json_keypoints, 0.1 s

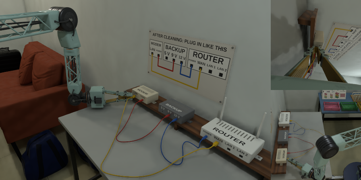R 928 26 77, 81 -59 0, 0 0 100, 11. Base. Camera 246 -870 672, 57 70 -44, 78 -63 1
{"arm": {"points": [831.4, 97.5, 77.0, 928.1, 26.4, 61.6, 928.1, 26.4, 92.3]}, "base": [0.0, 0.0, 0.000]}

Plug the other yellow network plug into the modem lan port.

{"arm": {"points": [840.9, 96.6, 77.1, 938.1, 26.2, 67.0, 938.1, 26.2, 87.0]}, "base": [0.1, 0.0, 0.000]}
